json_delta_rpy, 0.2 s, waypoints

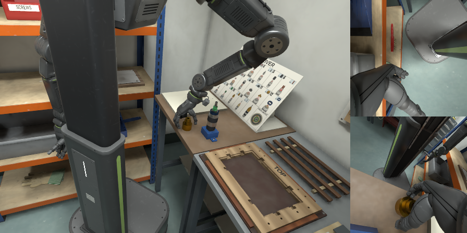R 212 -215 824, 16 -25 -96, -51 81 -29, 60, tips 12 3 105, 20 76 105, 6 76 106, -8 34 56, -18 33 50. L -111 273 625, -81 -5 -58, -56 -18 81, 81, tips 13 10 103, 18 -89 104, 3 -90 105, -11 -90 102, -24 -88 86. Base. Camera -521 -512 1375, 75 37 -55, 49 -87 9

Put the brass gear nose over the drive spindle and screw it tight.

{"right": {"position": {"x": 0.0, "y": 0.2, "z": -2.5}, "thumb": {"thumb_x": 0.1, "thumb_y": 0.3, "thumb_z": 0.0}, "middle": {"middle_x": 0.0, "middle_y": -0.6, "middle_z": -0.5}, "ring": {"ring_x": -0.1, "ring_y": -0.7, "ring_z": -0.5}, "little": {"little_x": 0.2, "little_y": 0.1, "little_z": 0.0}}, "left": {"position": {"x": 0.2, "y": 0.0, "z": 0.0}, "thumb": {"thumb_x": 0.0, "thumb_y": -0.1, "thumb_z": 0.0}, "index": {"index_x": 0.0, "index_y": 0.1, "index_z": 0.0}, "middle": {"middle_x": 0.0, "middle_y": 0.1, "middle_z": 0.0}, "little": {"little_x": 0.0, "little_y": 0.1, "little_z": 0.0}}, "base": {"forward": -0.1, "left": 0.0, "turn_left": 0.0}}
